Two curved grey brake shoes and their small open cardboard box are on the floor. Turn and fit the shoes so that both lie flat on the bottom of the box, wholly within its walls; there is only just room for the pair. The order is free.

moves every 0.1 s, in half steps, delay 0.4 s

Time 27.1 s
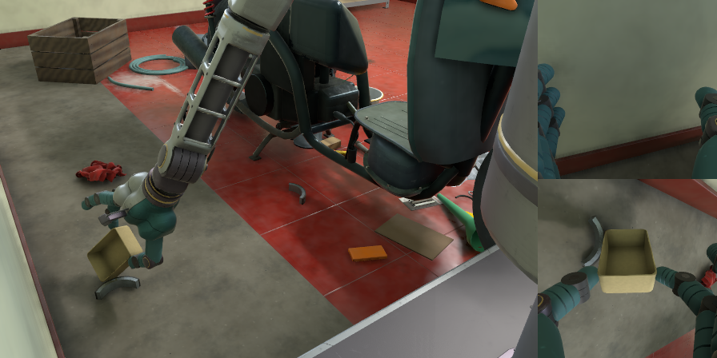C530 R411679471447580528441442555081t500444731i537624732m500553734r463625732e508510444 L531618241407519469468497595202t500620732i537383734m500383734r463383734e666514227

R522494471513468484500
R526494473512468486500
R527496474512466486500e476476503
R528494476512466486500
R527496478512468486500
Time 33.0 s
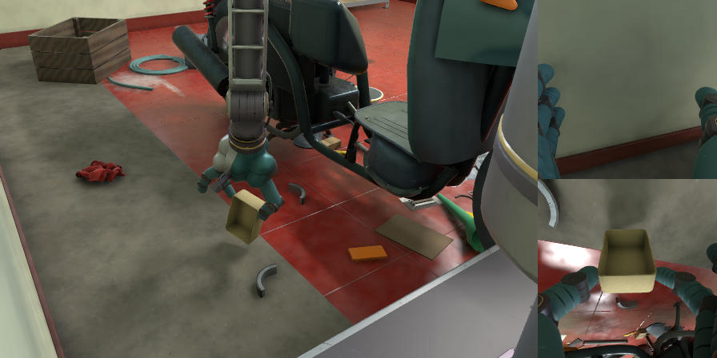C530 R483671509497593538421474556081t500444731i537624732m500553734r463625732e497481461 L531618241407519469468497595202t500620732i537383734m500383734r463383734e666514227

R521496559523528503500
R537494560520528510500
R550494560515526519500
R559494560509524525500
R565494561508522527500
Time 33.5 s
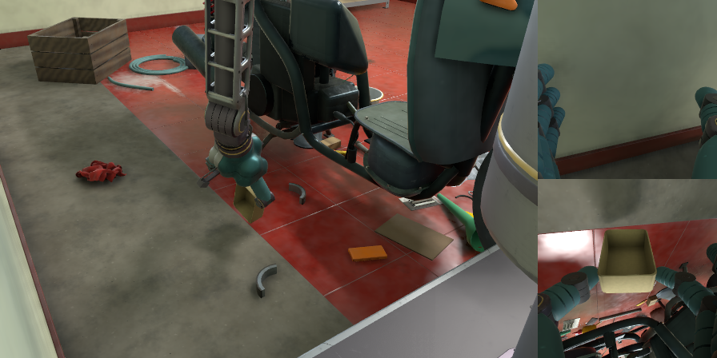C530 R483671526510583555438462568081t500444731i537624732m500553734r463625732e495493449 L531618241407519469468497595202t500620732i537383734m500383734r463383734e666514227

R571492559508524527500
R571494555506524528500
R571492558506524528500
R571494558507524526500
R569494558507526526500
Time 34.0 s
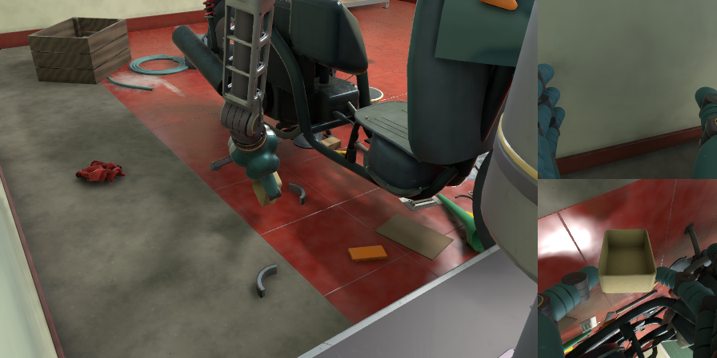C530 R496670542512578561464446576081t500444731i537624732m500553734r463625732e504498453 L531618241407519469468497595202t500620732i537383734m500383734r463383734e666514227

R569494558507526526500
R566492555507524526500
R545494535504514518500
R519494516503504508500
hold
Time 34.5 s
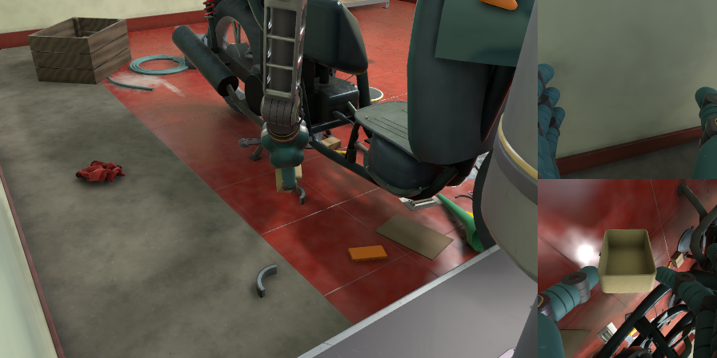C530 R516669558508577563500436577081t500444731i537624732m500553734r463625732e521500463 L531618241407519469468497595202t500620732i537383734m500383734r463383734e666514227

R501496498
hold
hold
hold
hold
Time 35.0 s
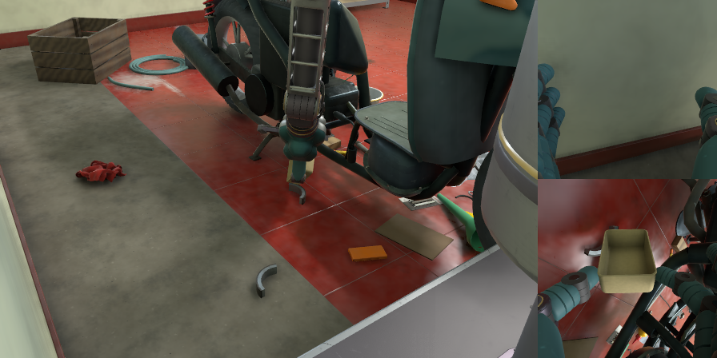C530 R523669565506576564514436575081t500444731i537624732m500553734r463625732e527500466 L531618241407519469468497595202t500620732i537383734m500383734r463383734e666514227

hold
R498518499
R496538498
R498544495
R500530496502498501500
R502518492502492496500
R505512487497486492500
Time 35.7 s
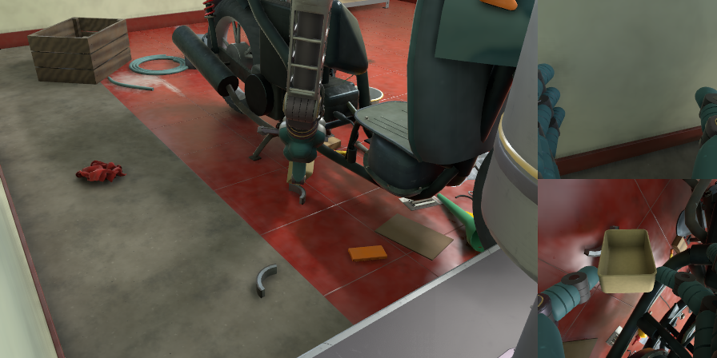C530 R523672565506577564514436575081t500444731i537624732m500553734r463625732e528502464 L531618241407519469468497595202t500620732i537383734m500383734r463383734e666514227

R509506482496482487500
R516500481495478484500
R520496479494474481500
R525492479491474477500
R527492483491474477500
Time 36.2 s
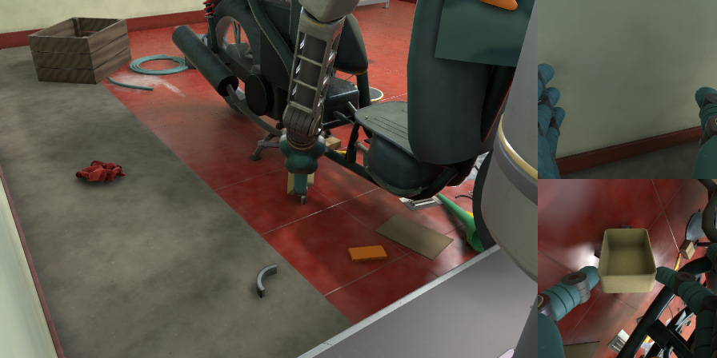C530 R524679562506577563503437577081t500444731i537624732m500553734r463625732e534514455 L531618241407519469468497595202t500620732i537383734m500383734r463383734e666514227

R529492488491472477500
R531492489491472477500
R529490492491474477500
R528492494491474477500
R528492499494472477500
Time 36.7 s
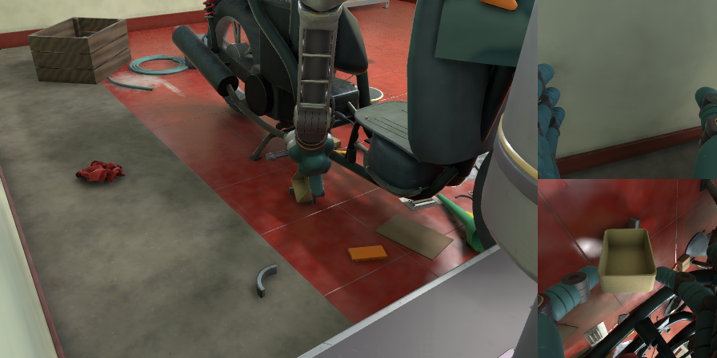C530 R529679557505580560475443578081t500444731i537624732m500553734r463625732e530509459 L531618241407519469468497595202t500620732i537383734m500383734r463383734e666514227

R525492500496470478500
R523488499495474479500
R520482501497484485500
R511472501499494493500
R506460501
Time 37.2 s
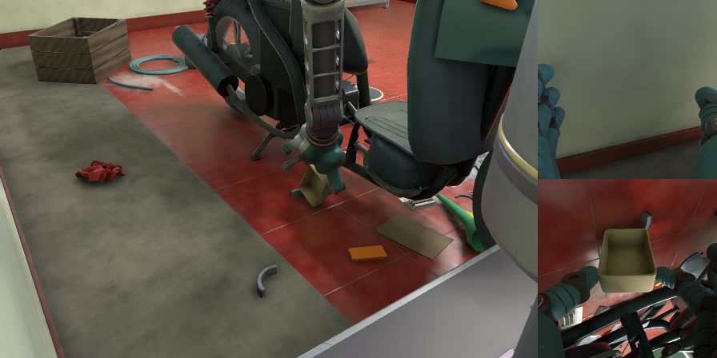C530 R537678556505582556441457568081t500444731i537624732m500553734r463625732e528505462 L531618241407519469468497595202t500620732i537383734m500383734r463383734e666514227

R502450501e484442539
R502464501498500499500e491458529
R502484501
hold
hold
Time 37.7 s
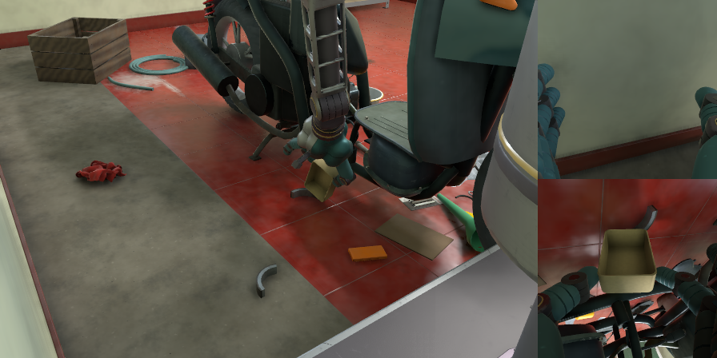C530 R539672556506582556432462563081t500444731i537624732m500553734r463625732e525499466 L531618241407519469468497595202t500620732i537383734m500383734r463383734e666514227

hold
hold
hold
R502496501
hold
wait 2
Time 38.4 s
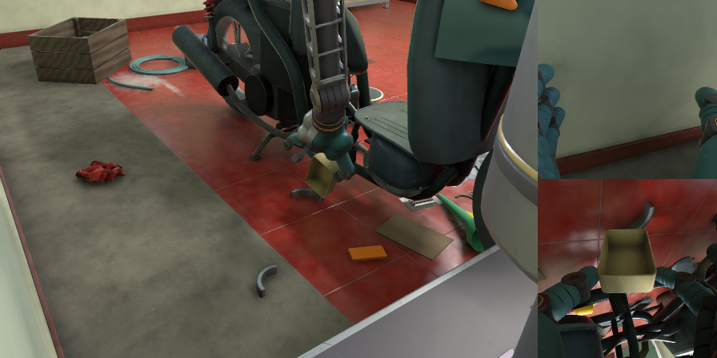C530 R539669556507583555432463564081t500444731i537624732m500553734r463625732e524493470 L531618241407519469468497595202t500620732i537383734m500383734r463383734e666514227

R476498517504504513500
R448500534508510527500
R438502545511512535500
R435506543511510535500
R443512540511510535500
R449516537511508535500
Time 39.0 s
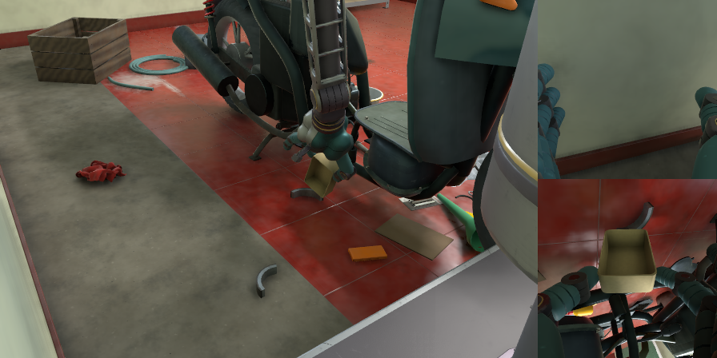C530 R536669559503582557436458564081t500444731i537624732m500553734r463625732e528495471 L531618241407519469468497595202t500620732i537383734m500383734r463383734e666514227

R471518525508504524500
R487518511
R499516502503496504500
R510516494503496499500
R515510492501496498500
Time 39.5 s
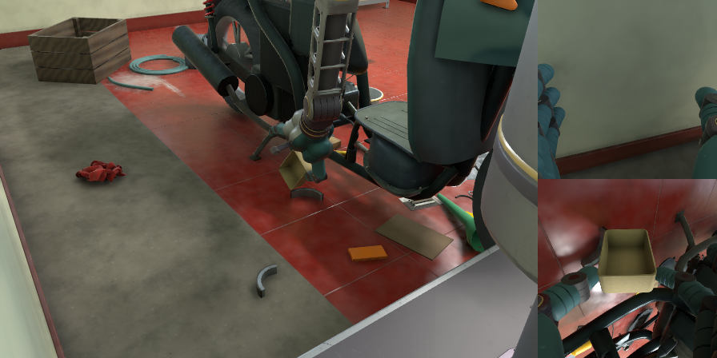C530 R521673569489577564456439566081t500444731i537624732m500553734r463625732e539506466 L531618241407519469468497595202t500620732i537383734m500383734r463383734e666514227

R517508489500496496500
R522504489500496491500
R524504485500498487500
R525496486499500484500
R531494480497502480500
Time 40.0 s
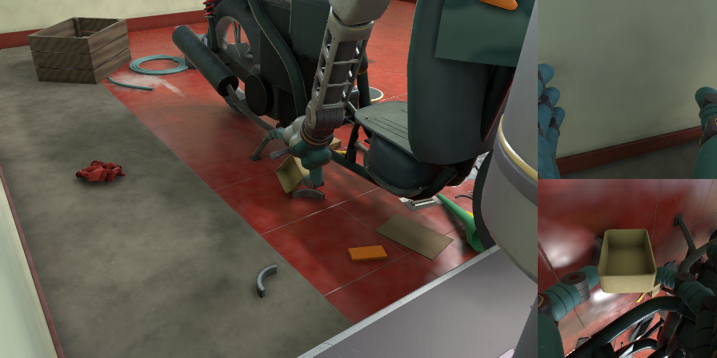C530 R522678569487576564457438565081t500444731i537624732m500553734r463625732e547518455 L531618241407519469468497595202t500620732i537383734m500383734r463383734e666514227

R532490474494504481500
R527490469491506482500
R517488480
R507490490
R505492496497502496500
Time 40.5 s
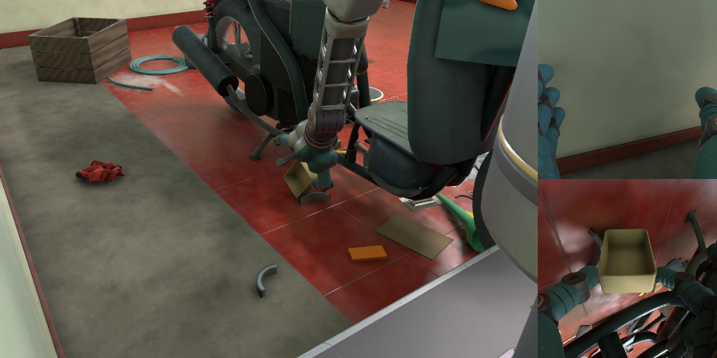C530 R528679565495578563448444565081t500444731i537624732m500553734r463625732e540512460 L531618241407519469468497595202t500620732i537383734m500383734r463383734e666514227

hold
hold
hold
hold
R514496498502512501500
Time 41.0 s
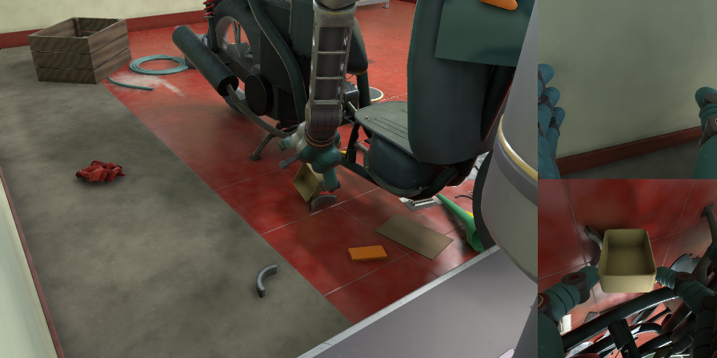C530 R532678562501580560447449568081t500444731i537624732m500553734r463625732e536509462 L531618241407519469468497595202t500620732i537383734m500383734r463383734e666514227

R529498497501524503500
R538498497502530505500
R539496498502534505500
R541494494502536505500
R539494486503534504500
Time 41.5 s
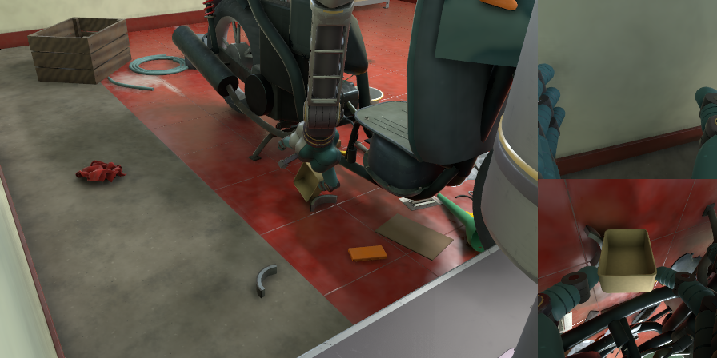C530 R533678562503580560449450570081t500444731i537624732m500553734r463625732e535509462 L531618241407519469468497595202t500620732i537383734m500383734r463383734e666514227

R535494476500530500500
R523496465497526496500
R507494456496524495500
R496494448495522497500
R488492446495518497500
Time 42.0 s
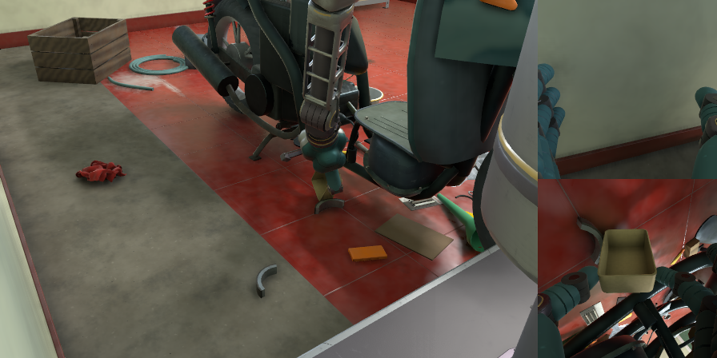C530 R543678561517580558475447581081t500444731i537624732m500553734r463625732e535510461 L531618241407519469468497595202t500620732i537383734m500383734r463383734e666514227

R484494444496516495500
R480494447496516495500
R479494444496516495500
R480494447496516495500
R479496449497516496500
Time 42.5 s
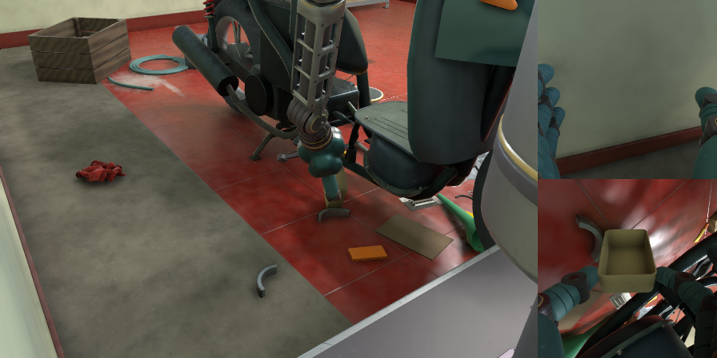C530 R545678548530581550493449586081t500444731i537624732m500553734r463625732e529505463 L531618241407519469468497595202t500620732i537383734m500383734r463383734e666514227

R479496449498516499500
R480496447502516501500t500523496m500464491
R483496446504514502500
R487498443505512503500
R486498445504510505500
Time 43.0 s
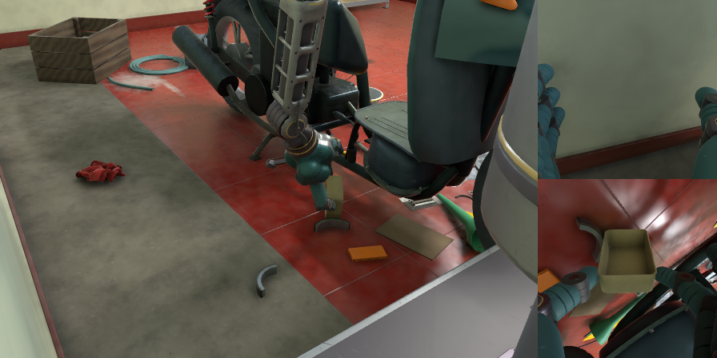C530 R540678536538581544503451587081t500444731i537624732m500553734r463625732e524504462 L531618241407519469468497595202t500620732i537383734m500383734r463383734e666514227

R486498445504508505500
R485496447503504504500
R484498444501500503500
R485498447502500501500
R483498446502500501500
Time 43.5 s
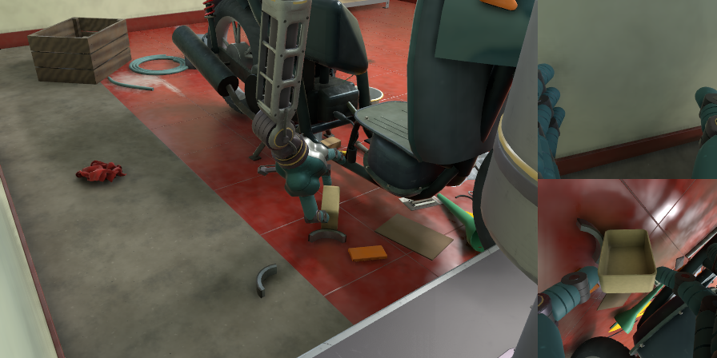C530 R536678521541581543514448584081t500444732i537624732m500553734r463625732e516501459 L531618241407519469468497595202t500620732i537383734m500383734r463383734e666514227

R488496446502496505500e471488487
R493492444500492509500e469480491
R498490447498492512500e468478492
R500488453498492512500
R502484465497496510500
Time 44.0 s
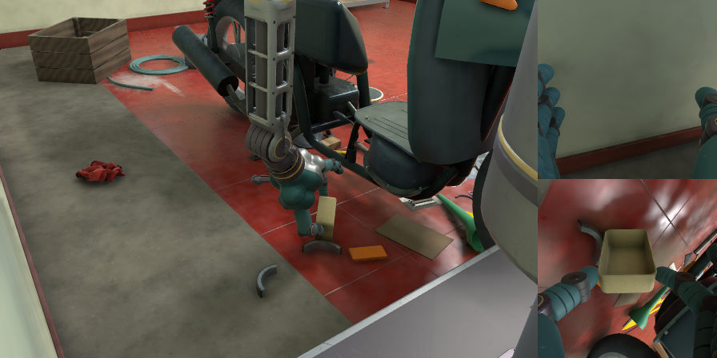C530 R532679507539580545517446582081t500444732i537624732m500553734r463625732e506499455 L531618241407519469468497595202t500620732i537383734m500383734r463383734e666514227

R500474478499498506500
R500460491
R503452495
R502464501
hold
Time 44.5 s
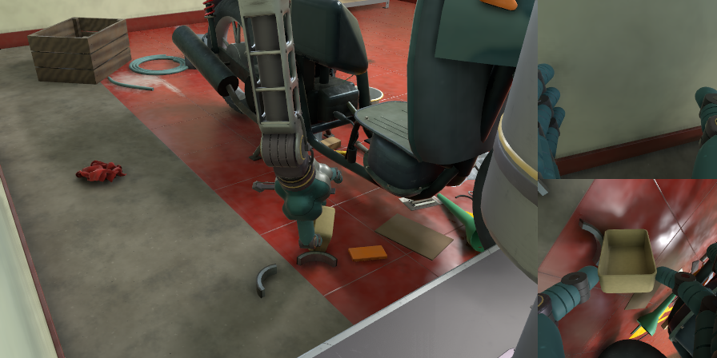C530 R530677494527584547517448583081t500444732i537624732m500553734r463625732e499493453 L531618241407519469468497595202t500620732i537383734m500383734r463383734e666514227

hold
hold
hold
hold
R478496491502490510500
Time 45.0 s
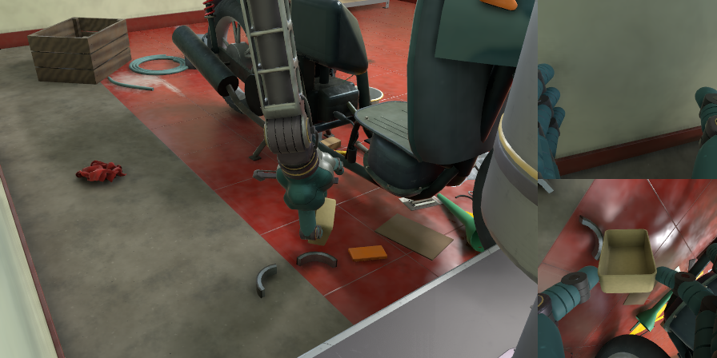C530 R530669493526584547517448584081t500444732i537624732m500553734r463625732e496486456 L531618241407519469468497595202t500620732i537383734m500383734r463383734e666514227

R452498479504478522500
R440500473505474530500
R441500474505474530500e535516518
R441500474504472531500
R441502471504472531500
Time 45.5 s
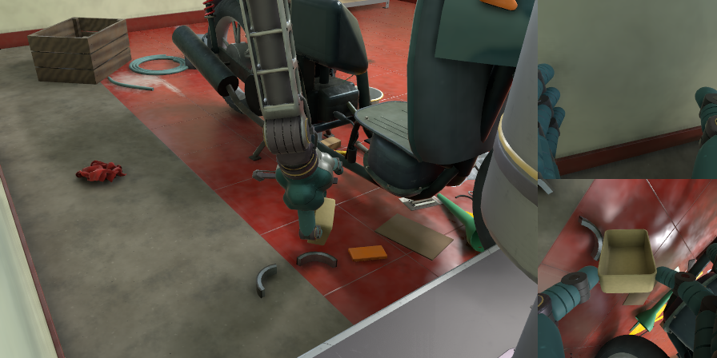C530 R527669492520585549515448584081t500444732i537624732m500553734r463625732e496485457 L531618241407519469468497595202t500620732i537383734m500383734r463383734e666514227

R444504469498472530500
R446502470492472528500
R450500470485472524500
R452502466478470520500
R454500467476470519500
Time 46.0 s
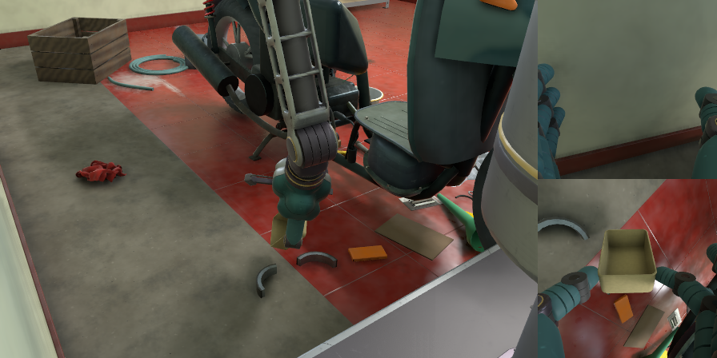C530 R512670486490584553509447585081t500444732i537624732m500553734r463625732e502489459 L531618241407519469468497595202t500620732i537383734m500383734r463383734e666514227

R457502466476470519500
R455500465476470519500
R454500467476468517500
R454500467476468517500
R453502469476470517500
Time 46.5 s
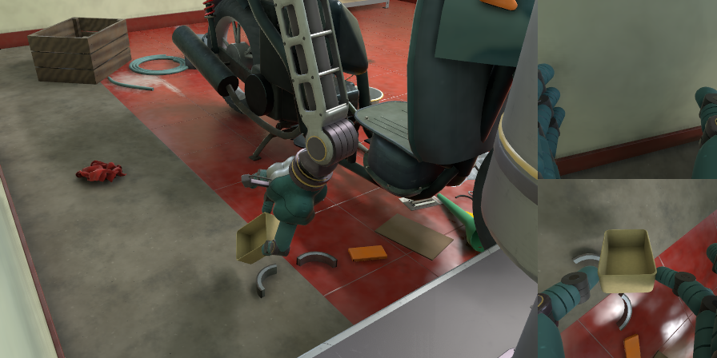C530 R497671477464586537495459591081t500444732i537624732m500553734r463625732e508489464 L531618241407519469468497595202t500620732i537383734m500383734r463383734e666514227

R456502468476470517500
R456502468477470518500
R461504471480470512500
R464506474483468507500
R465506477488466498500
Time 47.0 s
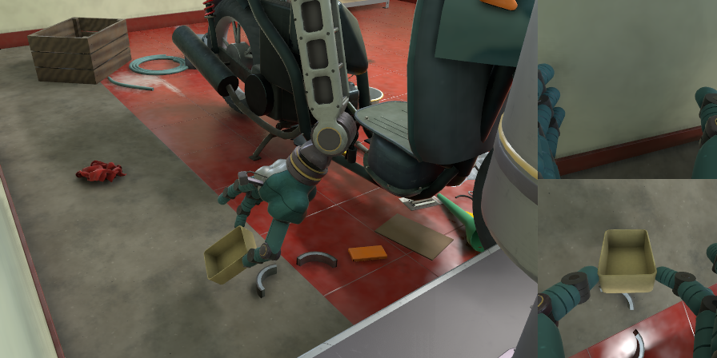C530 R482672466445583504473477594081t500444732i537624732m500553734r463625732e519491469 L531618241407519469468497595202t500620732i537383734m500383734r463383734e666514227

R468508479491464491500
R470510480495464488500
R472512481495464488500
R472514485497466489500
R475516487498472490500
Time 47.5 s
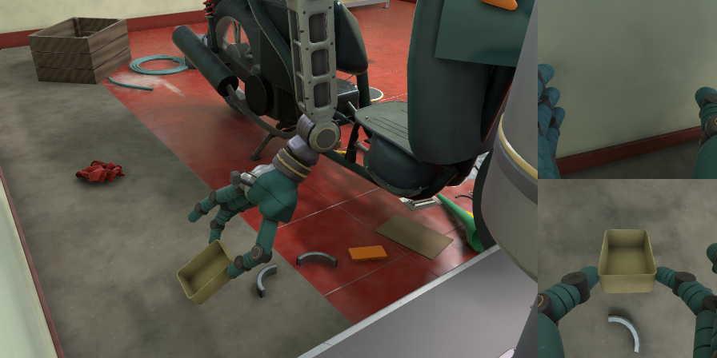C530 R473674459443579477450489586081t500444732i537624732m500553734r463625732e518496464 L531618241407519469468497595202t500620732i537383734m500383734r463383734e666514227

R485520490500484496500
R492526494
R498530499
R499528502
R500518504
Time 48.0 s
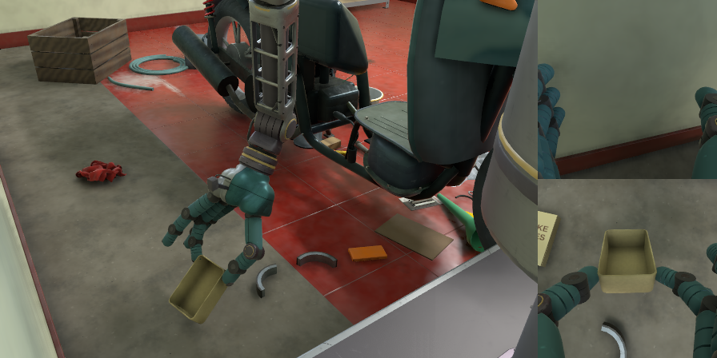C530 R466679453463582455424501565081t500444732i537624732m500553734r463625732e510507449 L531618241407519469468497595202t500620732i537383734m500383734r463383734e666514227

R501506503504502502500
hold
hold
hold
hold
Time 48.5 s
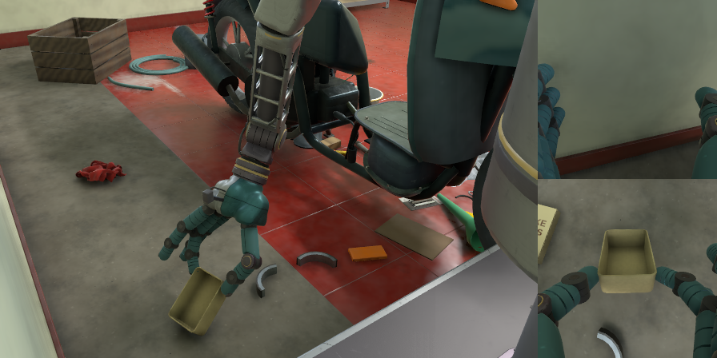C530 R466685452464582455423502564081t500444732i537624732m500553734r463625732e518516443 L531618241407519469468497595202t500620732i537383734m500383734r463383734e666514227

R507506508508500493500t500518497i500499500m500472493r500498501
R514516516517500484500t500512499m500479496
R517520520523500482500t500509499m500484497
R518522521524500481500t500508499m500487497
R518524518525500479500t500507499m500490498
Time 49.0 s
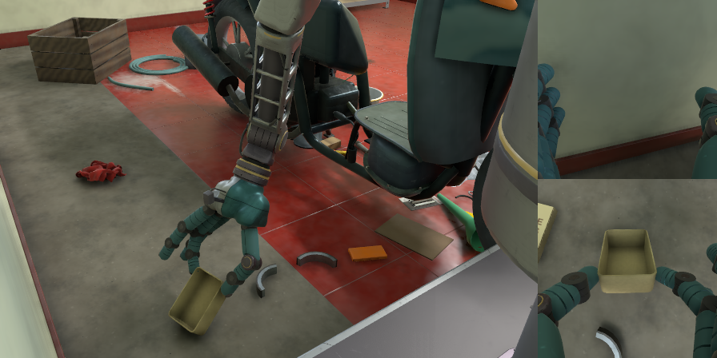C530 R466686452463582456423500564081t500444732i537624732m500553734r463625732e517515444 L531618241407519469468497595202t500620732i537383734m500383734r463383734e666514227

R512526515525498479500t500506500i500501500m500491499r500501500
R513528514525498479500t500505499i500504499m500492499r500504498
R511530513525498479500t500504499i500507497m500493499r500507497
R508532511525500479500i500509495m500493499r500510495
R504532509525500482500i500510494m500494499r500511495
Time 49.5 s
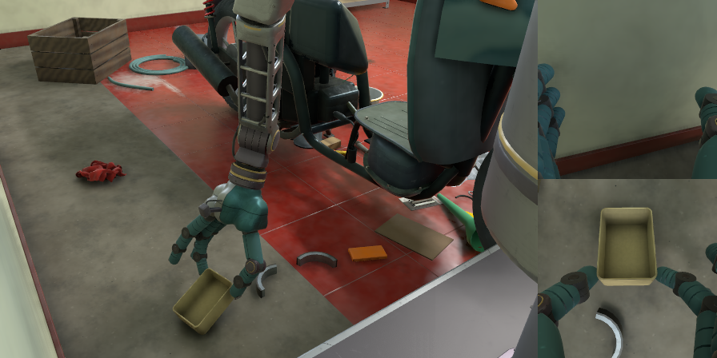C530 R470692458475592471424500565084t500442732i537623732m500554734r463623733e506509442 L531618241407519469468497595202t500620732i537383734m500383734r463383734e666514227

R500520504517498489500i500510494r500510495
R497506501509498496500t500504500i500509495r500509495
R499498502i500508496m500495500r500507496
Ri500506497r500506496
Rt500503500m500496500r500503498
